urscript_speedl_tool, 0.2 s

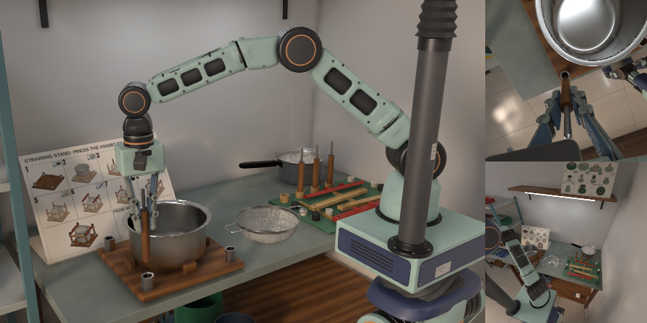R -218 502 1072, 1 100 0, 89 -1 45, 18. Base. Camera 1551, 0 32 95, 100 -1 0

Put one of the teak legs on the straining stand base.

speedl(in_tool([0.002, -0.001, 0.109, 0.00, 0.00, 0.00]), a=5)
rq_move(254)
set_base([0.000, 0.000, 0.00])
